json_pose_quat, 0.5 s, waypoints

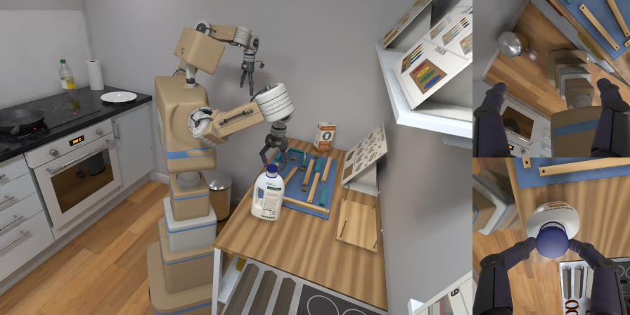R 291 -313 260, 0 0 -100, 64 -77 0, 41, tips 0 -28 145, 0 30 146. L 359 197 432, 0 0 -100, 0 -100 0, 126, tips 0 75 146, 0 -74 147. Base. Camera -207 -1142 837, 32 80 -50, 94 -33 7
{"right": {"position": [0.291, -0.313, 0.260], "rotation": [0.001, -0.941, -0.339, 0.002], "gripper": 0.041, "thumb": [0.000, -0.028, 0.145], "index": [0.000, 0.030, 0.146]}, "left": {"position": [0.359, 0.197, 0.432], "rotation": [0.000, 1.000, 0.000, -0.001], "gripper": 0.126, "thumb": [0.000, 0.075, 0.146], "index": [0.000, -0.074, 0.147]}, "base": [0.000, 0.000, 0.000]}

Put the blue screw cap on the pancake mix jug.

{"right": {"position": [0.291, -0.314, 0.247], "rotation": [0.002, -0.941, -0.338, 0.000], "gripper": 0.027, "thumb": [0.000, 0.005, 0.130], "index": [0.000, -0.018, 0.120]}, "left": {"position": [0.358, 0.196, 0.432]}}
